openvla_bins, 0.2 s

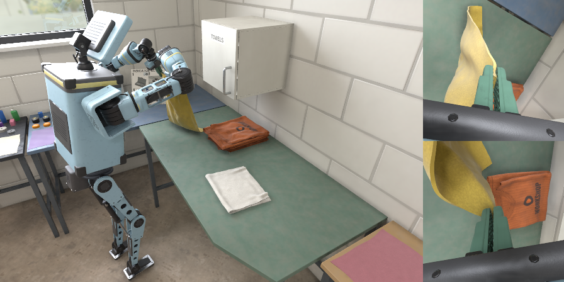R -174 -340 1619, 33 62 71, 68 -67 27, 3. L -326 -433 1769, 33 63 71, 69 -67 28, 4. Base. Camera 950, -1 -85 -52

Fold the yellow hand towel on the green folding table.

135 109 110 137 132 119 0 132 110 109 136 133 118 5 128 128 128
